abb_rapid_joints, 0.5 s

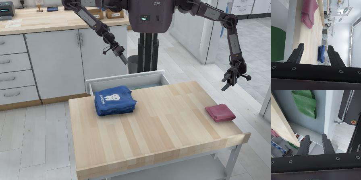R joints -10 96 -89 142 25 -5 -41, 135 -159 859, 32 60 -73, -79 -26 -56, 30. L joints 30 74 -105 60 73 45 5, 421 463 876, 71 -68 -19, 7 -20 98, 60. Torso joints 762. Base. Camera 1731 -52 1713, -82 -2 -56, -3 100 2
T_ROB_R: MoveAbsJ [-9.7,95.7,-88.6,142.0,25.5,-4.5,-41.4], vmax, fine, tool0;
T_ROB_R: g_MoveTo 29.6;
T_ROB_L: MoveAbsJ [30.4,74.4,-104.8,59.8,73.3,45.2,5.2], vmax, fine, tool0;
T_ROB_L: g_MoveTo 59.6;
Set_torso [762.2];
Set_base [0.0,0.0,0.0];

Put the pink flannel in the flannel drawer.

T_ROB_R: MoveAbsJ [-9.7,95.5,-88.7,141.8,25.6,-4.5,-41.5], vmax, fine, tool0;
T_ROB_L: MoveAbsJ [23.9,48.9,-65.2,20.4,55.6,74.3,4.7], vmax, fine, tool0;
Set_torso [763.1];
Set_base [0.1,0.0,0.0];
